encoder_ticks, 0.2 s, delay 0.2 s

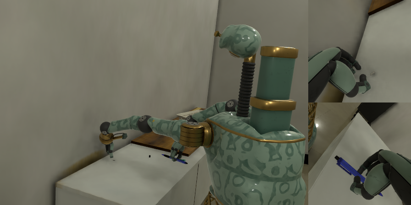R joints 108 -13 38 60 7 -51 -101, 377 92 45, 6 4 -100, -50 87 0, 1, tips 14 28 90, 16 47 91, 5 38 54. L joints 89 20 -49 30 -86 57 117, 534 360 19, -2 -18 -98, -100 7 1, 6, tips 15 -26 90, 15 -53 91, 5 -36 63. Torso joints 257. Camera -885 699 588, 92 -35 -19, -34 -94 8
3273,1905,2477,2725,2124,1466,895,1,14,28,90,16,47,91,5,38,54,3062,2274,1488,2393,1072,2692,3375,6,15,-26,90,15,-53,91,5,-36,63,257

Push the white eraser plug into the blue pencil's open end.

3273,1906,2477,2725,2124,1466,895,1,15,32,89,16,43,89,5,38,54,3053,2283,1483,2371,1065,2700,3407,7,15,-26,90,15,-53,91,5,-36,62,257
